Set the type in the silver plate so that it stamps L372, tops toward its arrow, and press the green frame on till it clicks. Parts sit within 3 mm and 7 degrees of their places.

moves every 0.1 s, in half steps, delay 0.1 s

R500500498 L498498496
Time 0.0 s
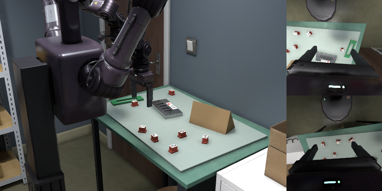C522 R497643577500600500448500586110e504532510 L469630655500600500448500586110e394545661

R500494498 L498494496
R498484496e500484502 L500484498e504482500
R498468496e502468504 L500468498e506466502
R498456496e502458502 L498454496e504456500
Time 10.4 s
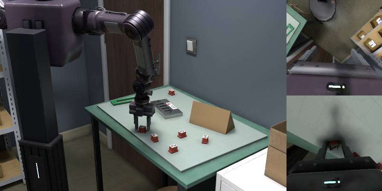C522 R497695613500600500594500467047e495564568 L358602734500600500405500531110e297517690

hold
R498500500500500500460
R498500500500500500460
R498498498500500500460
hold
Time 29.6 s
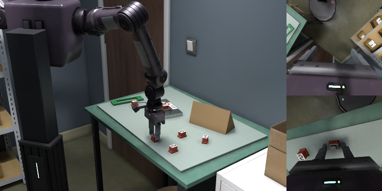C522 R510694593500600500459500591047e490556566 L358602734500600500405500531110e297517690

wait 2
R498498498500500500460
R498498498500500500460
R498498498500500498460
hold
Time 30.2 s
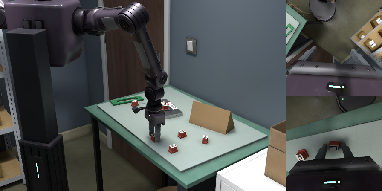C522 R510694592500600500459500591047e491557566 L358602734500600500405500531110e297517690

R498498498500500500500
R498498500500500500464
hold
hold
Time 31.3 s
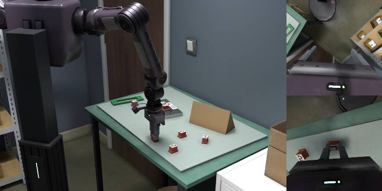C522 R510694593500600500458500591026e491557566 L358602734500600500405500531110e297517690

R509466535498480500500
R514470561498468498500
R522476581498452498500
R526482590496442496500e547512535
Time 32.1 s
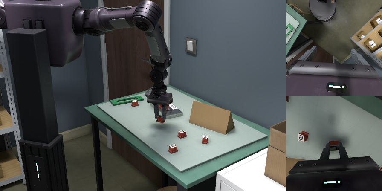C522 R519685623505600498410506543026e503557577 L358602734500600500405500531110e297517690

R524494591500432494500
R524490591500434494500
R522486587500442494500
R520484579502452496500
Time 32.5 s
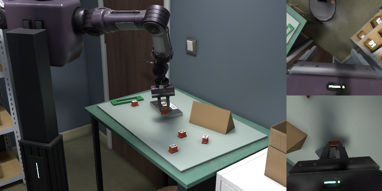C522 R525684644510600500401510493026e512562588 L358602734500600500405500531110e296517690

R517486567502462496500
R512490553502472496500
R509498537502482498500
R506504522500490500500
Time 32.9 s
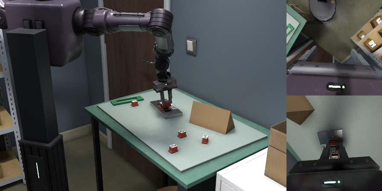C522 R529681658512599504406512467026e516566595 L358602734500600500405500531110e296517690

R503506510500496500500
R498504504500498498500
hold
hold
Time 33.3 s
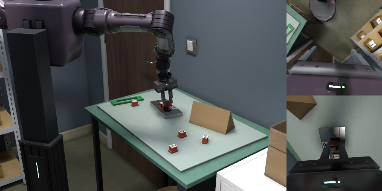C522 R530683660512599504408513464026e517568598 L358602734500600500405500531110e296517690

hold
R500508498
R500518498
R500522498
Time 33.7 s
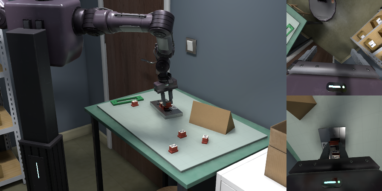C522 R530684660512599504408513464026e518568598 L357602734500600500405500531110e296517690

R500522498
R498516498
R496508498
R496504498
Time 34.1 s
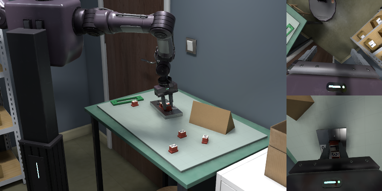C522 R530689660512599504408512464026e519570601 L358602734500600500405500531110e296517690

hold
R496500498
R494500496500500502500
R494502496500500504500
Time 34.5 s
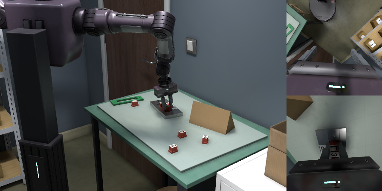C522 R530690660512599504408512464026e519570601 L358602734500600500405500531110e296517690

R496504498498500506500
R498506498495498508500
R498506498495498512500
R498504500495500512500
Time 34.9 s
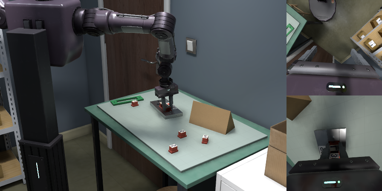C522 R530691660506600502407507463026e519571602 L358602734500600500405500531110e296517690

R498502500497500510500
R498500500498500504500
hold
hold
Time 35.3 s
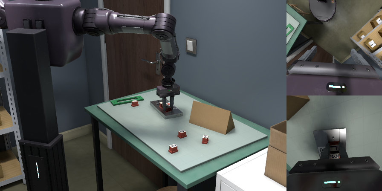C522 R530691660500600500407500463026e520572605 L358602734500600500405500531110e296517690

hold
R498500498500500500521
hold
hold
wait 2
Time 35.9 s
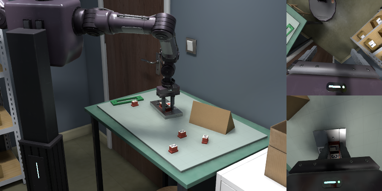C522 R530692660500600500407500463042e520572605 L358602734500600500405500531110e296517690

hold
R498494500
R498482500
R500468496
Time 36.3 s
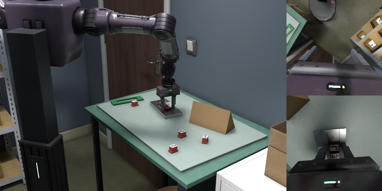C522 R530691660500600500407500463047e520572605 L358602734500600500405500531110e296517690

R508460477500496500500
R519460455500490500500
R531472428500482500500e478474447
R542486407500474500500e474476446
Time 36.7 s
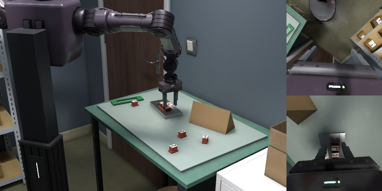C522 R533683654500600500409500458047e518568598 L358602734500600500405500531110e296517690

R549494396500468500500
R552496390500464500500
R552498388500460500500
R552498388500458500500
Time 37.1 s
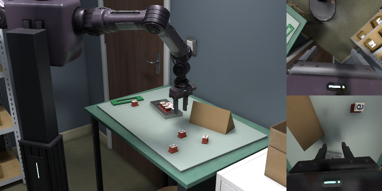C522 R545682630500600500423500437047e512562588 L358602734500600500405500531110e296517690

R552500388500458498500
R552500390500458498500
R549502398500464500500
R542506409500472500500
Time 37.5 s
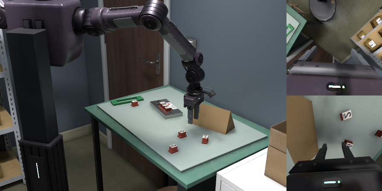C522 R557682606500600500446500416047e509557585 L358602734500600500405500531110e296517690

R533508426500478498500
R526510442500484498500
R517510459500492500500
R508512473500496500500
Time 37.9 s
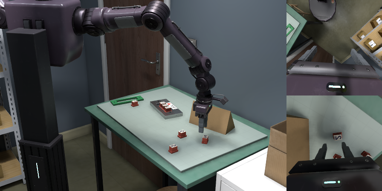C522 R564685591500600500459500409047e511558587 L358602734500600500405500531110e296517690

R503510488
R500506496500498498500
R498502498
hold
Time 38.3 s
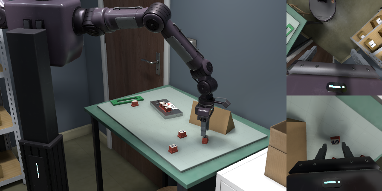C522 R565687589500600500461500408047e512560589 L358602734500600500405500531110e296517690

hold
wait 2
R500504494500498500500
R503510490
R503518492500496500500
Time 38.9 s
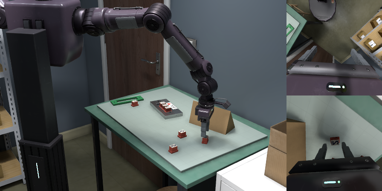C522 R566688588500600500462500408047e513561589 L358602734500600500405500531110e296517690

R500524496
R498522498
R498516498e504516506
R496510498e502512502
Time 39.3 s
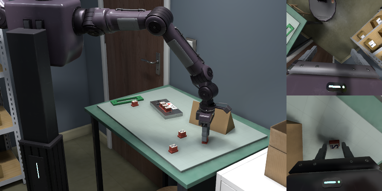C522 R566693587500600500463500407047e515564592 L358602734500600500405500531110e296517690

R496504498
R498500498
hold
hold
R498498498500500500460
